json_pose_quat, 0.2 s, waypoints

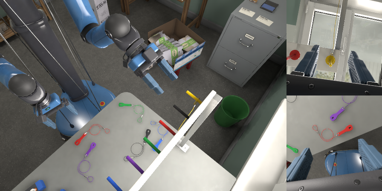R 469 -39 223, 25 14 -96, 3 -99 -14, 94. L 664 325 458, 85 26 -47, -29 96 0, 60. Camera 885 115 910, -42 24 -87, 52 86 -1
{"right": {"position": [0.469, -0.039, 0.223], "rotation": [0.072, -0.989, -0.005, -0.128], "gripper": 0.094}, "left": {"position": [0.664, 0.325, 0.458], "rotation": [0.510, -0.124, 0.848, 0.076], "gripper": 0.060}}

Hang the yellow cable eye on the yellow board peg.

{"done": true}
